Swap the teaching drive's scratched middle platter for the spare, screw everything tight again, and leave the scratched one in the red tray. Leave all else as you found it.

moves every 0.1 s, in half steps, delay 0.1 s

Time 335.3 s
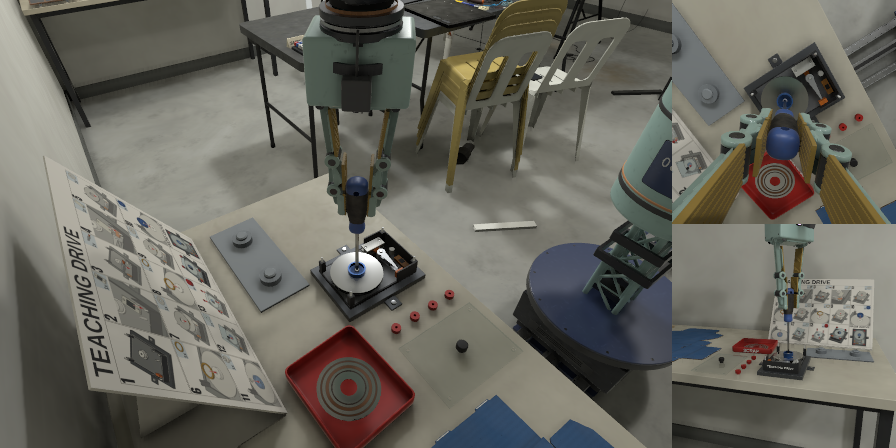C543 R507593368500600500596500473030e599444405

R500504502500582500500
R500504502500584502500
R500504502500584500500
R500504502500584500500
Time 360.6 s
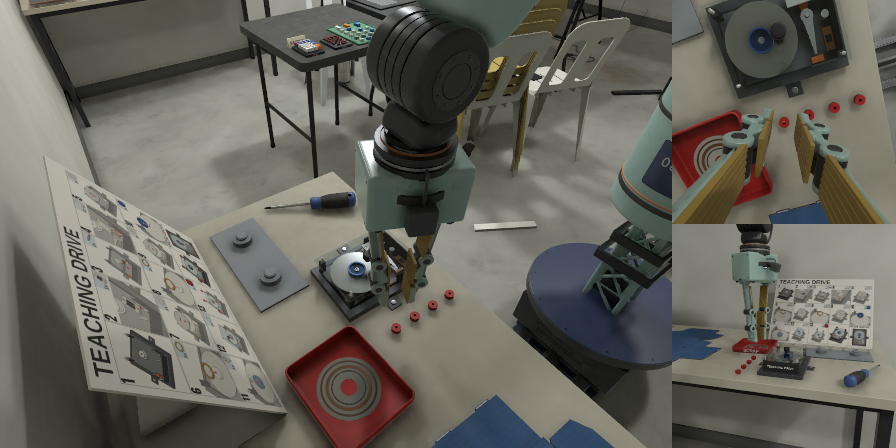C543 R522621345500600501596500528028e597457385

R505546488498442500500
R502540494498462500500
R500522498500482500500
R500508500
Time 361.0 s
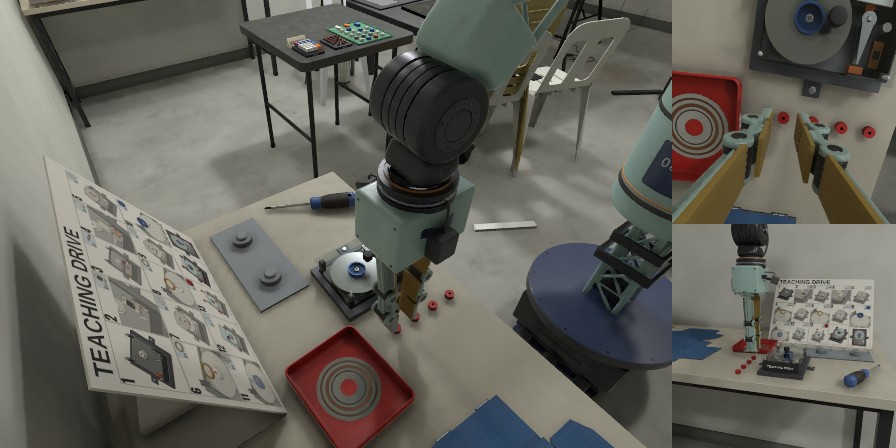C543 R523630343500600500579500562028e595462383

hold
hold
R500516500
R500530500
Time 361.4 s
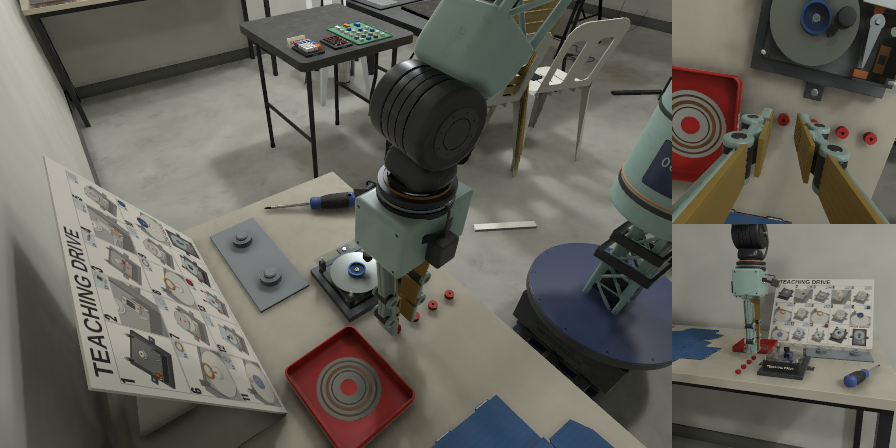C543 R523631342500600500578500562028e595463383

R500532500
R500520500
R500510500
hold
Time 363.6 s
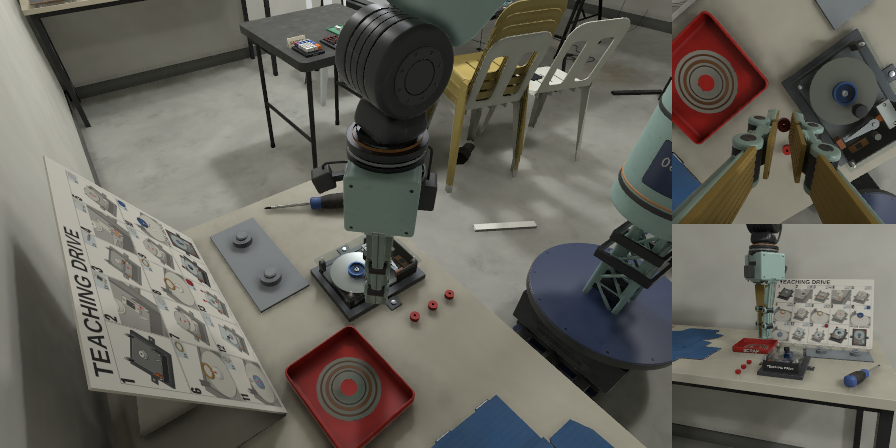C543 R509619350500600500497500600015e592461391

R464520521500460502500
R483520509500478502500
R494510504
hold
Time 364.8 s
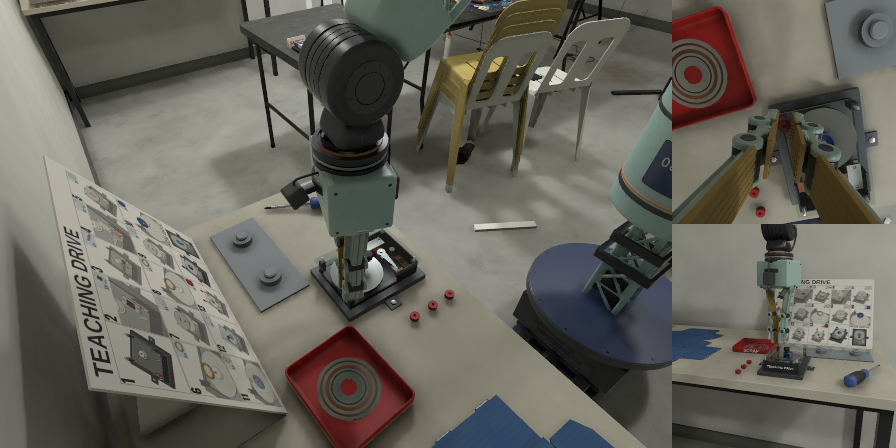C543 R504624353500600500477500597015e588466392

hold
R500504500500534500500
R500504500500568500500
R500504500500584500500
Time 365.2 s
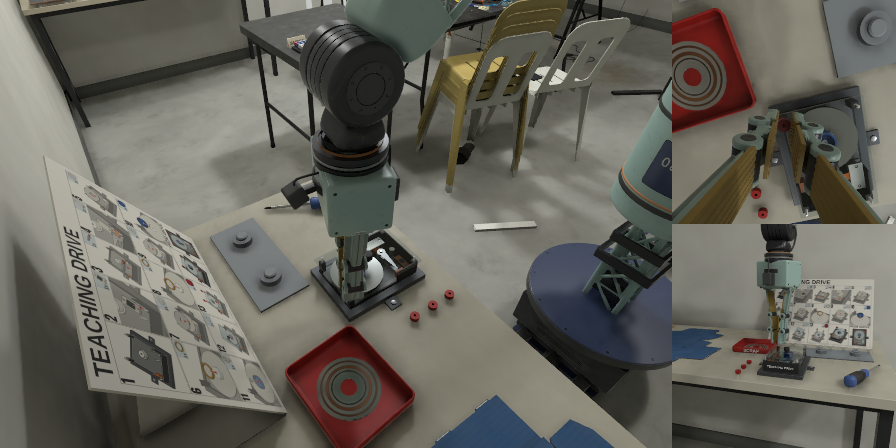C543 R504624353500600500501500600015e588466392

R500504500500584500500
R500504500500584500500
R500504500500586500500
R500504500500586500500
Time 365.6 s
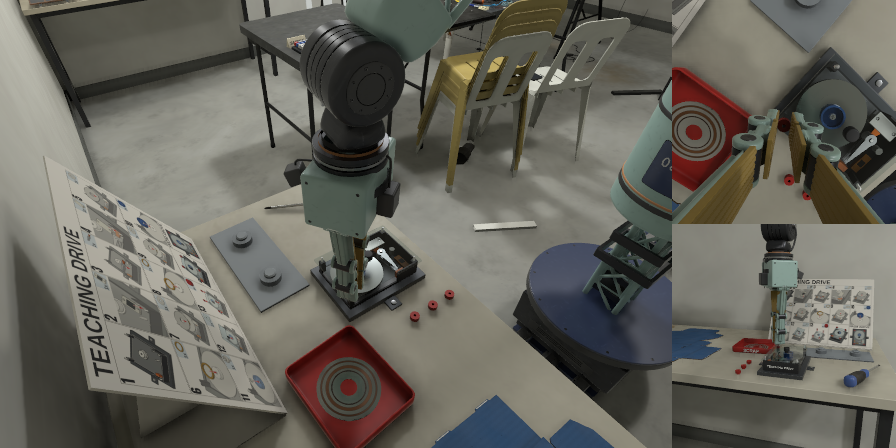C543 R504624353500600500552500585015e588466392

R500504500500584500500
R500504500500584500500
R500504500500584500500
R500504498500584500500
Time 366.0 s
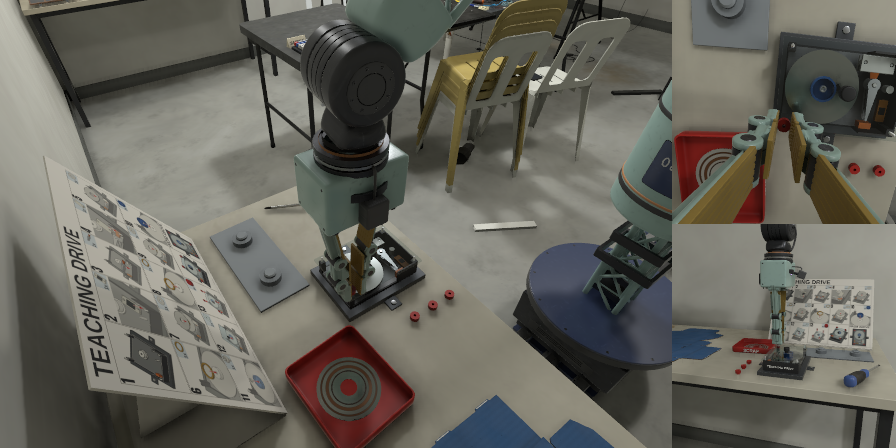C543 R504624353500600500592500539015e588466392

R500504498500584500500
R500504498500584500500
R498504500500586500500
R498504500500586500500
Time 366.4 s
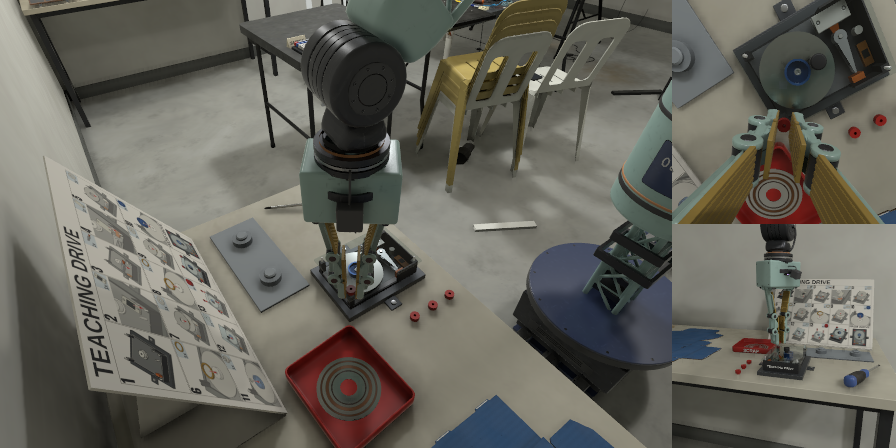C543 R504624353500600500596500470015e588466392

R498504500500584500500
R498504498500584500500
R498504498500584500500
R498504500500584502500
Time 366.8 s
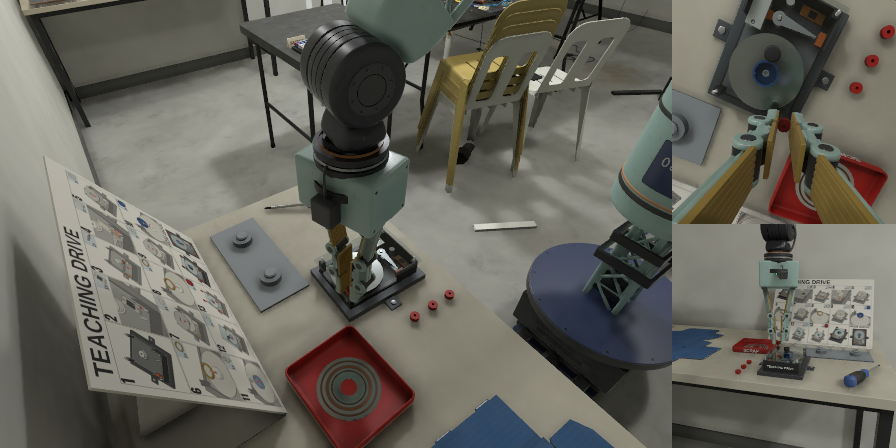C543 R504624353500600501567500425015e588466392

R498504500498586502500
R498504500498586502500
R498504500500584500500
R498504500500584500500
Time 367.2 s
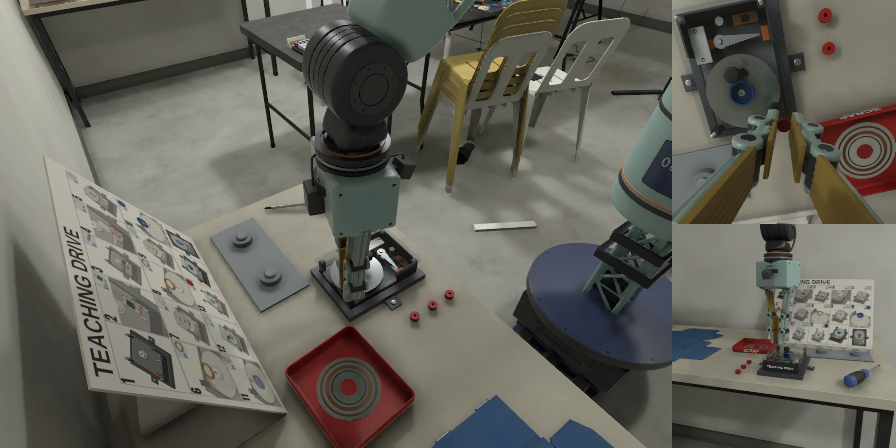C543 R505624353500600500511500401015e588466392

R498504500500584500500
R498502500500584500500
R498502500500584500500
R498502500498586502500
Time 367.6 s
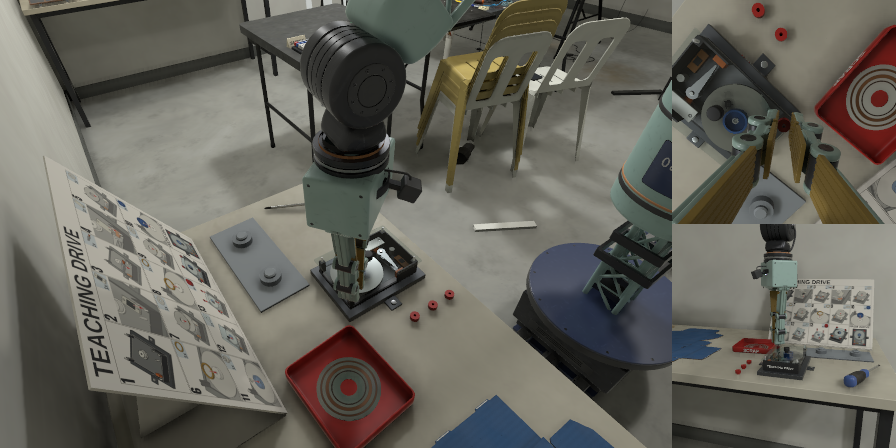C543 R504624353500600500451501413015e588466392

R498502502500586502500
R498502502500584500500
R498502502500584500500
R498502502500586502500
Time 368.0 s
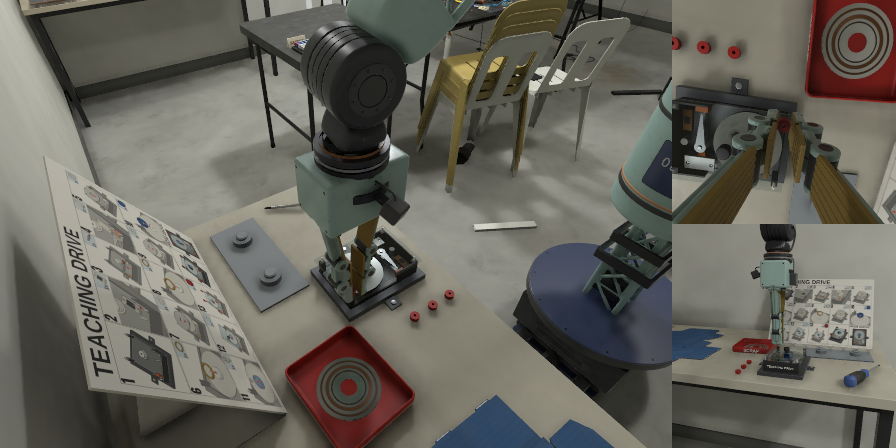C543 R504624353500600500407500465015e588466392

R500502502500586502500
R500502502500584500500
R500502502500584500500
R500502502500584500500
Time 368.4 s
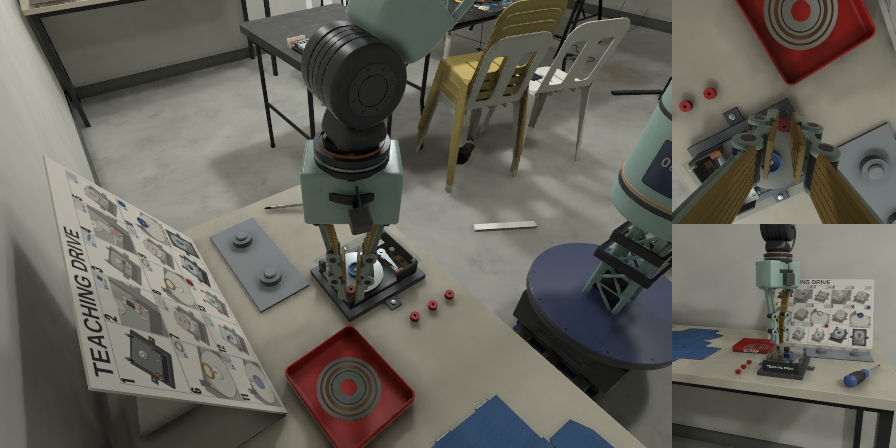C543 R504625353500600500402500518015e588466392

R500502502500584500500
R500502502500586500500
R500502502500574500500
R500502502500542500500
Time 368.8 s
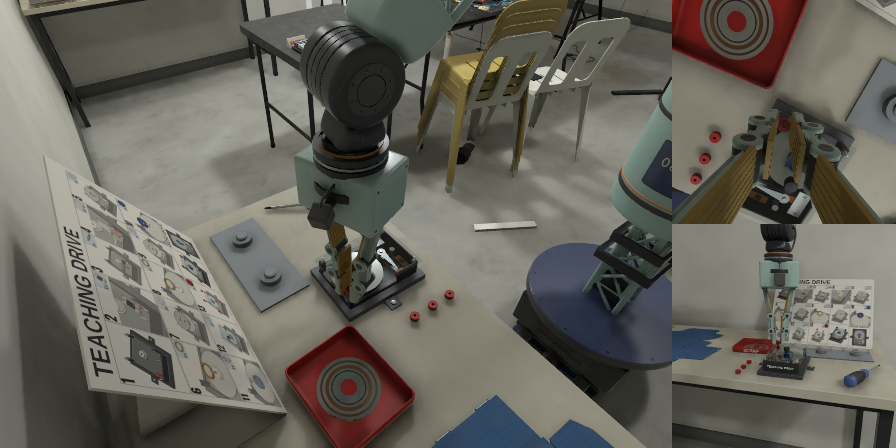C543 R504625353500600500430500572015e588466392

R500502502500514500500
hold
hold
R500502500500500500510
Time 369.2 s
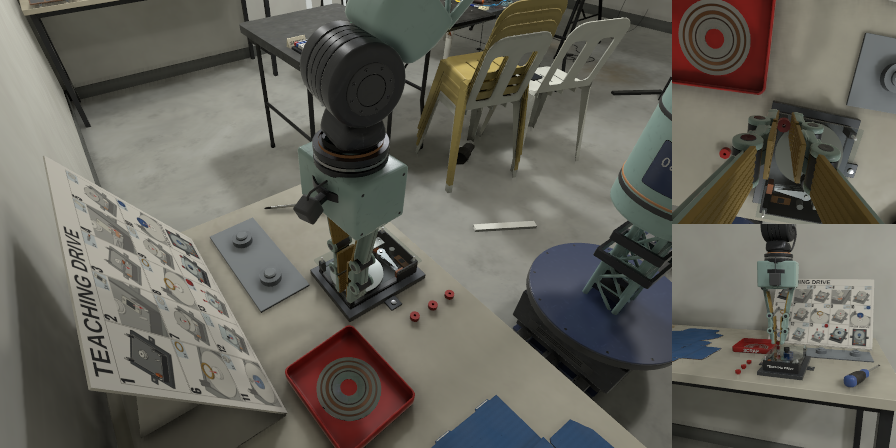C543 R504625353500600500439500579015e588466392

R500502500500500500508
hold
hold
R500500500500490500500
R500500500500460500500
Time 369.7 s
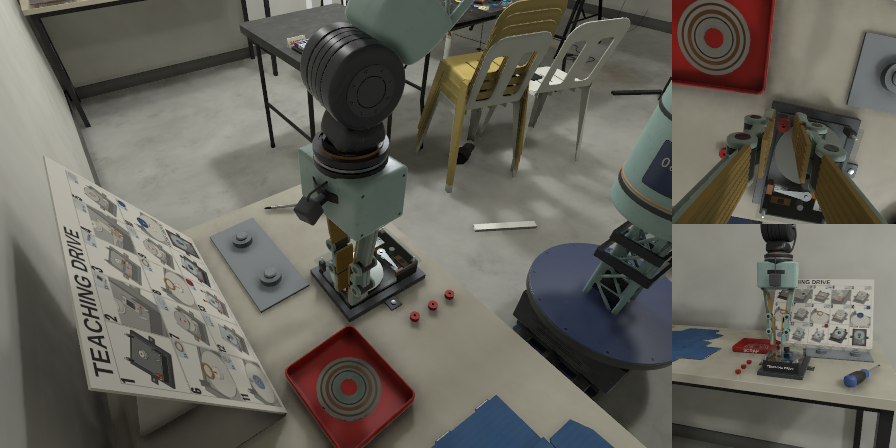C543 R504625353500600500437500578023e588466392

R500500500500432500500
R500500500500418500500
R500498500500416500500
R500500500500416500500
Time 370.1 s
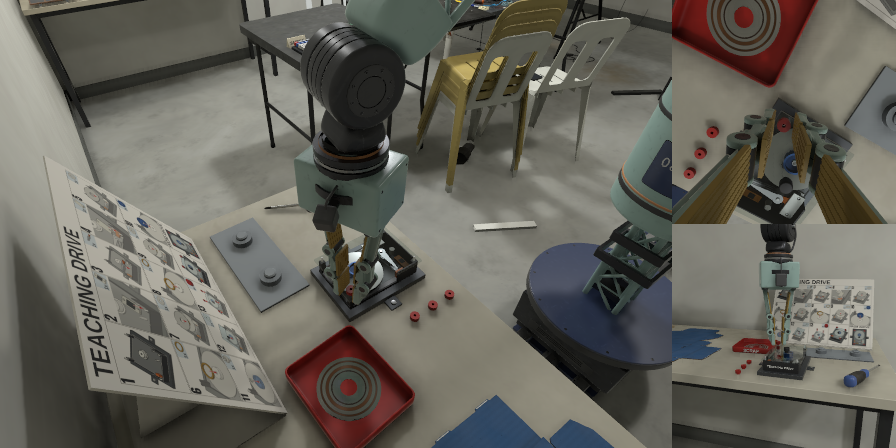C543 R504625353500600500408500540023e588466392

R500500500500416500500
R500500500500416500500
R500500500500416500500
R500500500500418500500
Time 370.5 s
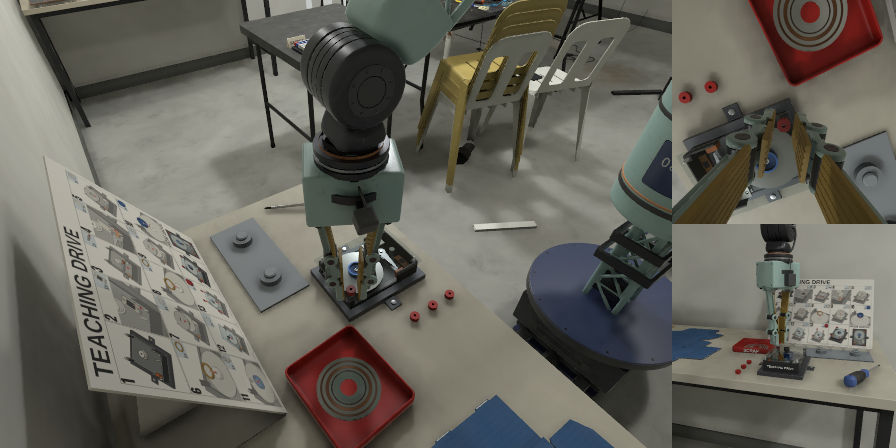C543 R504625353500600500404500471023e588466392

R500500500500418500500
R500500500500416500500
R500500500500416500500
R500500500500418500500
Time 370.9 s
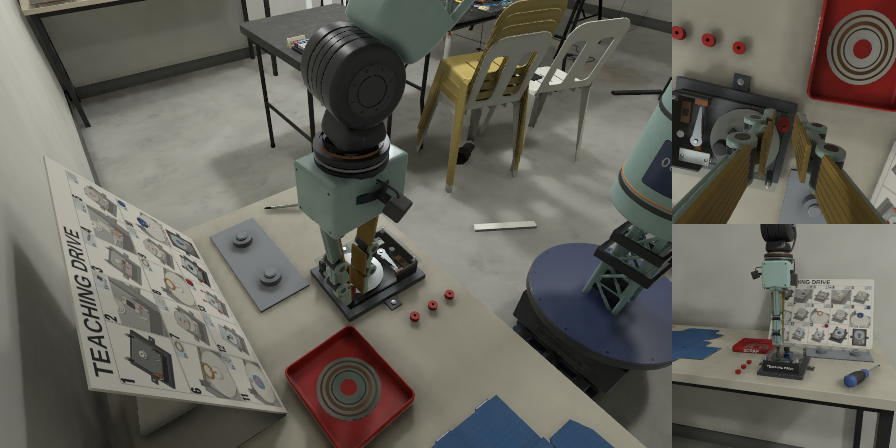C543 R504625353500600500433500426023e588466392

R500500500500418500500
R500500500500418500500
R500500500500416500500
R500500500500416500500
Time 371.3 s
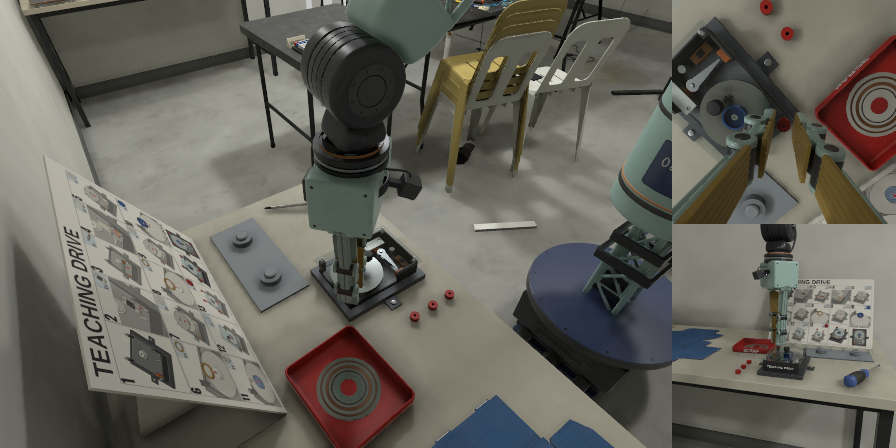C543 R504625353500600500488500401023e588466392

R500500500500416500500
R500500500500416500500
R500500500500418500500
R500500500500418500500
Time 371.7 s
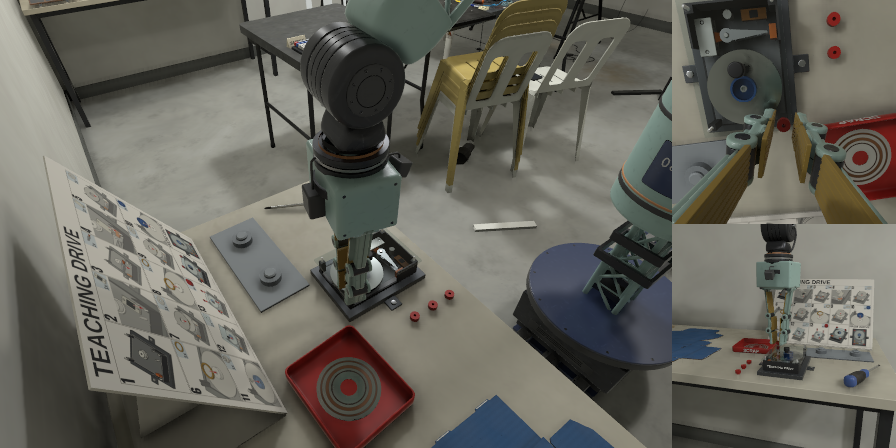C543 R504625353500600500548500412023e588466392

R500500500500418500500
R500500500500416502500
R500500500500416502500
R500500500502416500500
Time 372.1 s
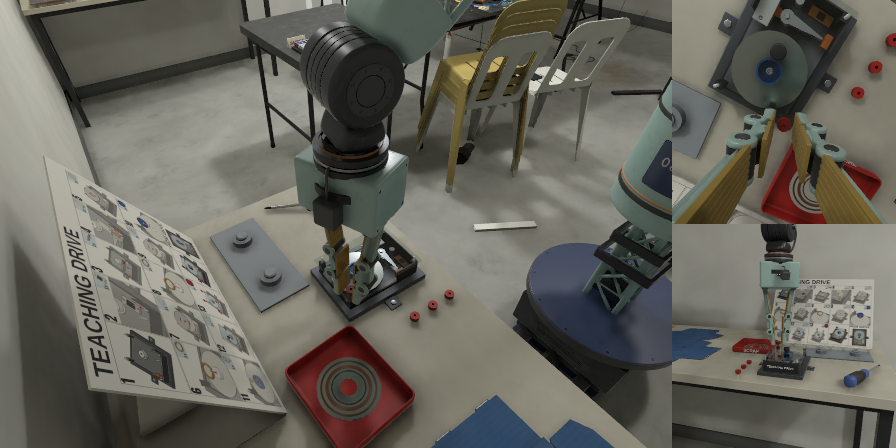C543 R504625353500600500590500457023e588466392

R500500500502418500500
R500500500500418500500
R500500502500416500500
R500500500500416500500
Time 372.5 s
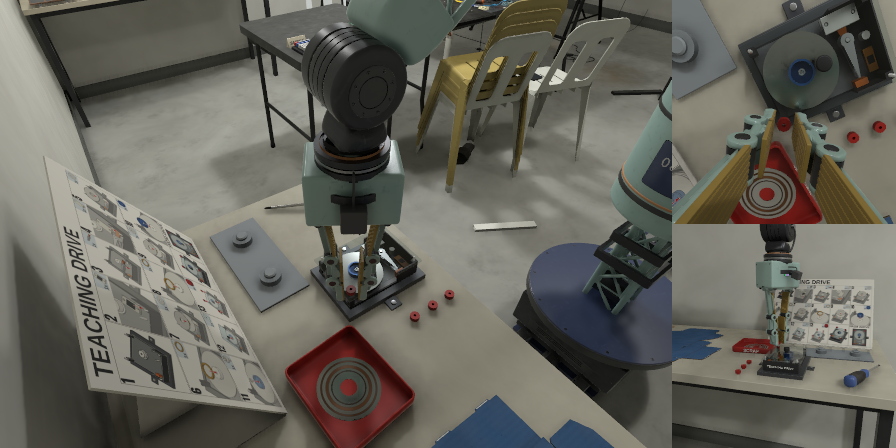C543 R504625353500600500599500517023e588466392

R500502500500418500500
R500500500500418500500
R500500500500416500500
R500500500500416500500
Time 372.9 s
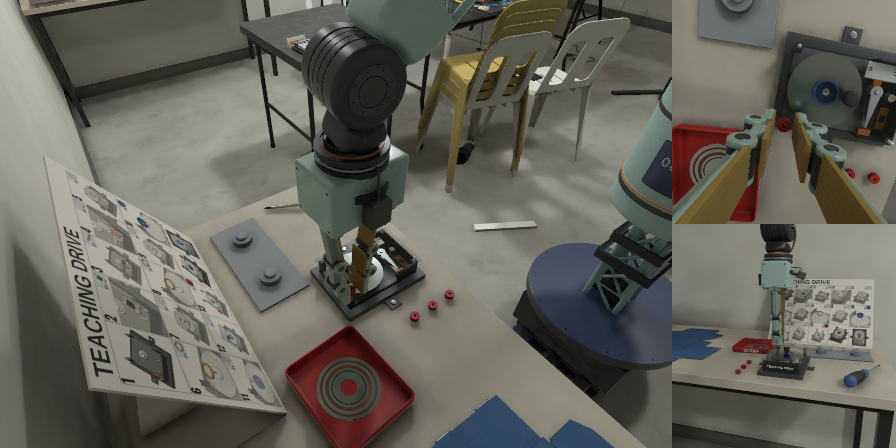C543 R504625353500600500570500571023e588466392

R500500500500418500500
R500500500500418500500
R500500500500416500500
R500500500500416500500
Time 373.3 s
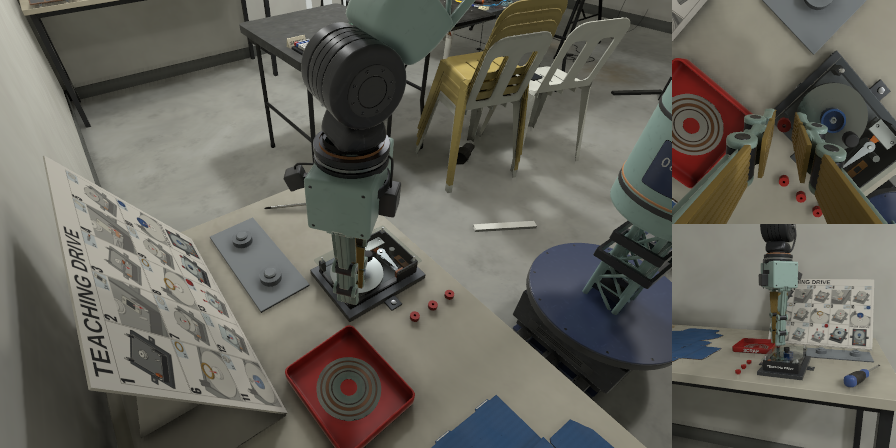C543 R504625353500600500516500599023e588466392

R500500500500432500485
R500500500500466500500
hold
R500500500500500500500
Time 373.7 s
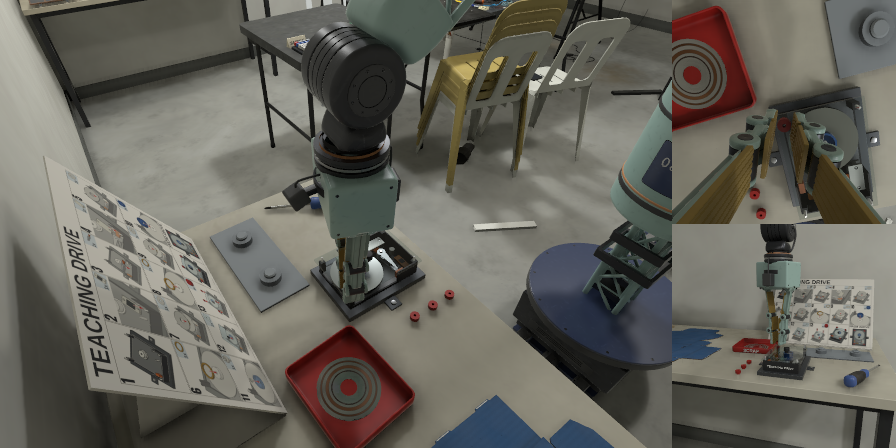C543 R504625353500600500477500597015e588466392

hold
hold
R500500500500516500500
R500500500500548500500
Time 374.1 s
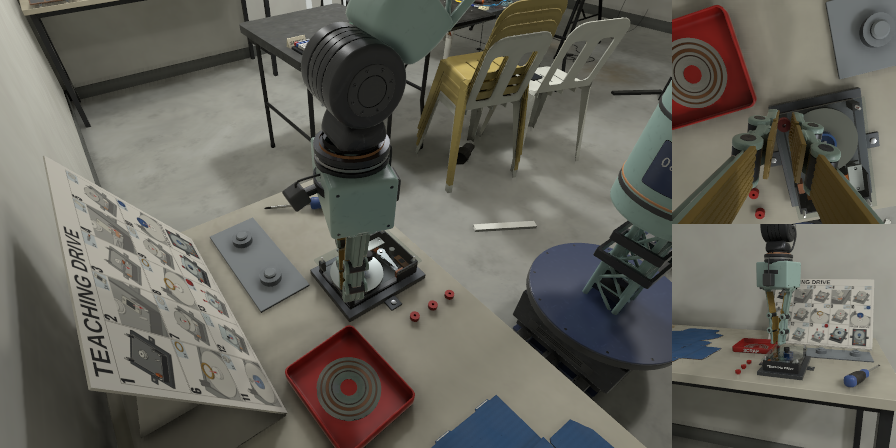C543 R504625353500600500481500598015e588466392

R500500500500574500500
R500500500500584500500
R500500500500584500500
R500500500500582500500
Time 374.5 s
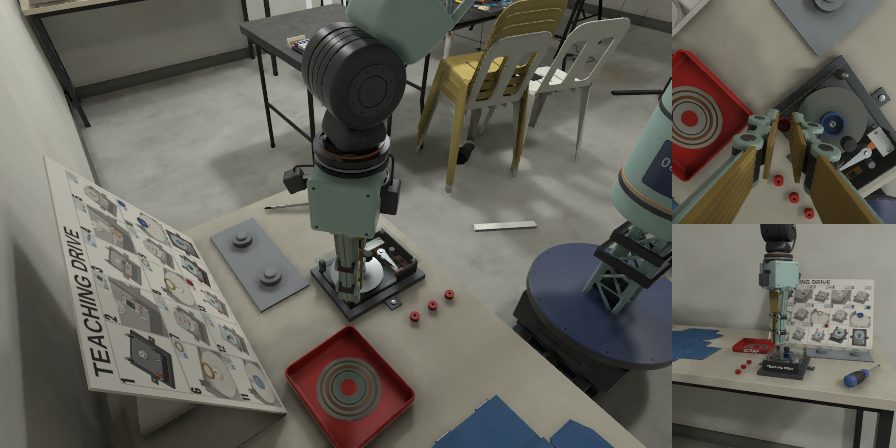C543 R504625353500600500538500592015e588466392

R500500500500582500500
R500500500500582500500
R500500500500584500500
R500500500500584500500
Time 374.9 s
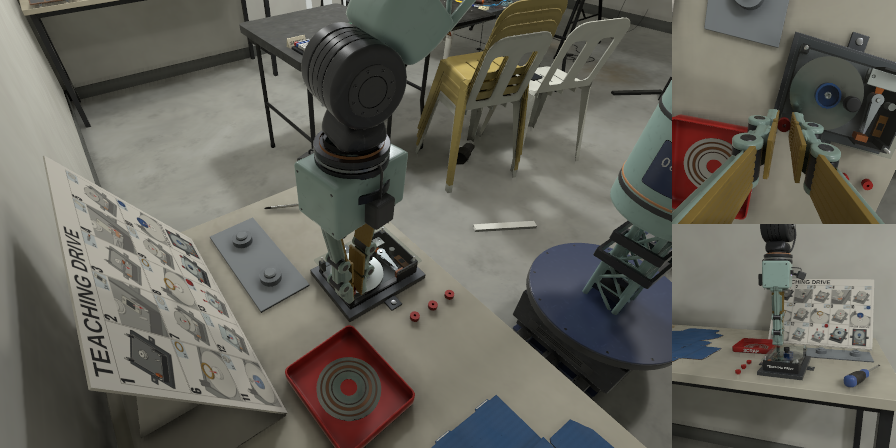C543 R504625353500600500585500553015e588466392

R500500500500584500500
R500500500500584500500
R500500500500582500500
R500500500500582500500
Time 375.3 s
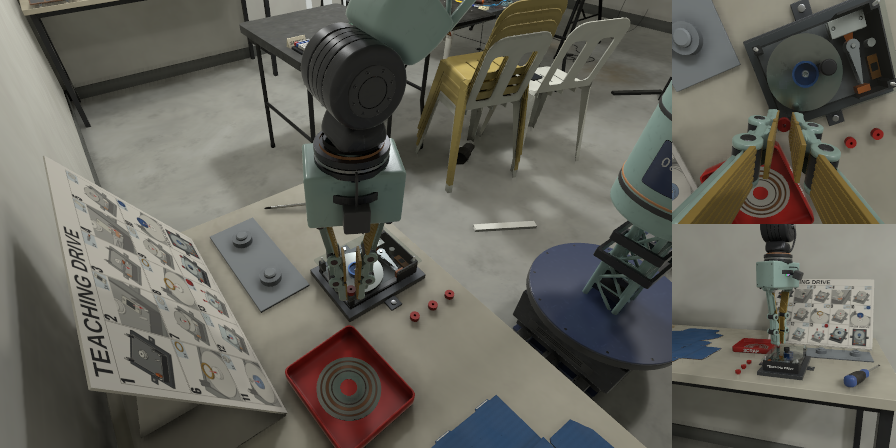C543 R504625353500600500599500487015e588466392

R500500500500584500500
R500500500500584500500
R500500500500582500500
R500500500500582500500
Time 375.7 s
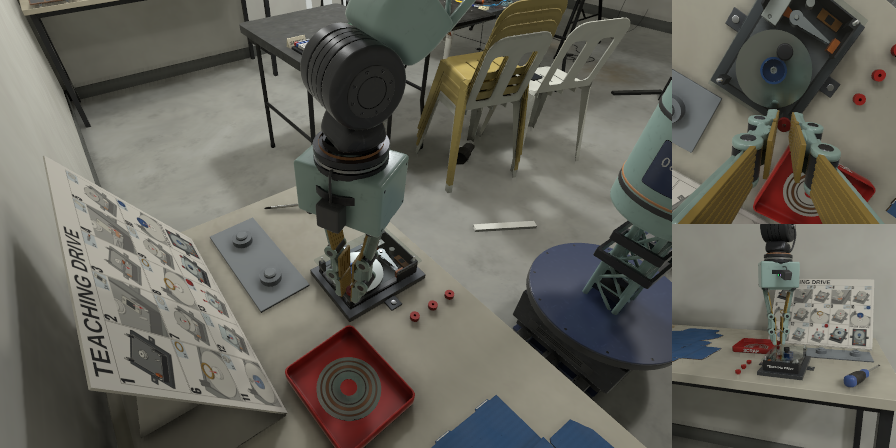C543 R504625353500600500578500437015e588466392

R500500500500584500500
R500500500500584500500
R500500500500584500500
R500500500500582500500
